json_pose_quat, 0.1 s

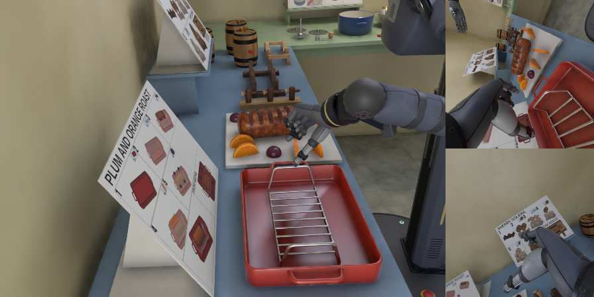R 480 -179 430, 42 84 -35, 90 -43 5, 96, tips 15 -12 123, 21 106 124, 4 106 125, -13 107 122, -28 104 102. L 396 442 127, 60 6 -80, -16 99 -5, 58, tips 15 3 124, 15 -96 125, 6 -43 74, -10 -40 66, -21 -39 59. Base. Camera 412 1250 591, 15 -85 -50, -99 -14 -6
{"right": {"position": [0.480, -0.179, 0.430], "rotation": [0.286, -0.687, -0.450, -0.493], "gripper": 0.096, "thumb": [0.015, -0.012, 0.123], "index": [0.021, 0.106, 0.124], "middle": [0.004, 0.106, 0.125], "ring": [-0.013, 0.107, 0.122], "little": [-0.028, 0.104, 0.102]}, "left": {"position": [0.396, 0.442, 0.127], "rotation": [0.317, -0.086, 0.944, 0.003], "gripper": 0.058, "thumb": [0.015, 0.003, 0.124], "index": [0.015, -0.096, 0.125], "middle": [0.006, -0.043, 0.074], "ring": [-0.010, -0.040, 0.066], "little": [-0.021, -0.039, 0.059]}, "base": [0.000, 0.000, 0.000]}

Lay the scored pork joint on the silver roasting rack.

{"right": {"position": [0.480, -0.179, 0.429]}, "left": {"position": [0.404, 0.391, 0.130], "rotation": [0.302, -0.095, 0.948, -0.010], "thumb": [0.015, 0.003, 0.125], "middle": [0.006, -0.044, 0.074], "little": [-0.021, -0.039, 0.060]}, "base": [0.000, 0.000, 0.001]}
